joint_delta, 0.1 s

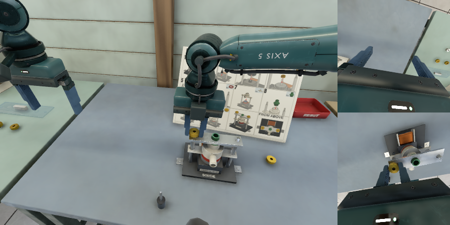R joints 110 15 -105 94 -71 79 76, 433 -8 948, 0 0 -100, -2 -100 0, 26. L joints 104 71 -85 108 101 -106 39, 402 348 1014, 0 0 -100, 0 100 0, 110. Torso joints 329. Base. Head 9 39. Camera 114 13 1268, 77 12 -63, 15 -99 0

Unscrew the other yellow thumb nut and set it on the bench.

R475510531504477521228474 L500500500501500500501500
